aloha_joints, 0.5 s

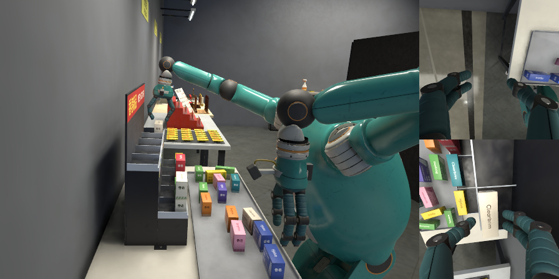R joints 110 80 -65 55 94 -102 2, 588 -493 1054, 11 3 -99, 99 0 11, 47, tips 0 -33 146, 12 31 147, -12 32 147. L joints 72 136 -51 128 -59 76 -71, 303 437 992, 0 0 -100, 1 -100 0, 62, tips 0 40 145, 12 -39 146, -12 -39 146. Torso joints 411. Base. Camera 524 1018 1293, -11 -97 -21, -99 10 6
[1.250, 2.368, -0.882, 2.229, -1.028, 1.328, -1.246, 0.49, 0.000, 0.040, 0.145, 0.012, -0.039, 0.146, -0.012, -0.039, 0.146, 1.925, 1.394, -1.142, 0.954, 1.634, -1.785, 0.030, 0.37, 0.000, -0.033, 0.146, 0.012, 0.031, 0.147, -0.012, 0.032, 0.147, 0.411, 0.000, 0.000, 0.000]

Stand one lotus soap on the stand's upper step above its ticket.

[1.251, 2.368, -0.882, 2.227, -1.027, 1.329, -1.248, 0.49, 0.000, 0.040, 0.146, 0.012, -0.038, 0.146, -0.012, -0.038, 0.146, 1.878, 1.646, -1.163, 1.354, 1.768, -1.773, 0.180, 0.50, 0.000, -0.041, 0.146, 0.012, 0.040, 0.147, -0.012, 0.039, 0.147, 0.411, 0.000, 0.000, 0.000]
